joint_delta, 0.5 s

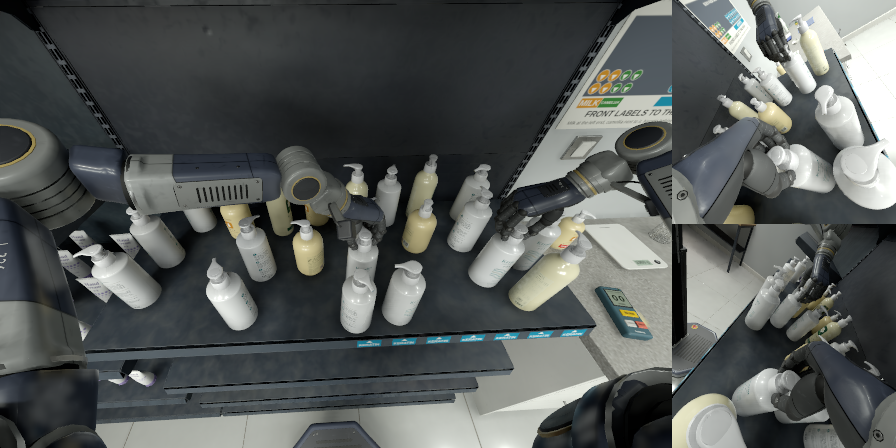R joints 69 84 -72 59 114 -103 -87, 462 -424 174, -1 2 -100, 12 99 2, 25, tips 15 27 124, 21 69 126, 3 65 125, -12 56 120, -28 61 109. L joints 18 105 -101 92 103 -41 5, 461 -84 169, 0 -3 -100, -38 92 -2, 27, tips 13 -27 124, 21 -71 126, 4 -68 126, -12 -63 122, -28 -66 109. Torso joints 833. Base. Camera 117 -7 595, 69 -3 -73, -5 -100 0

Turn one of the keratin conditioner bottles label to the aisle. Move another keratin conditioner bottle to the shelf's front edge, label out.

R503494499503496507507511t500492500i500508500m500508500r500510500l500509500 L499499499498501498498524t501513500i499490500m500489500r500485500l500487500 B500500500
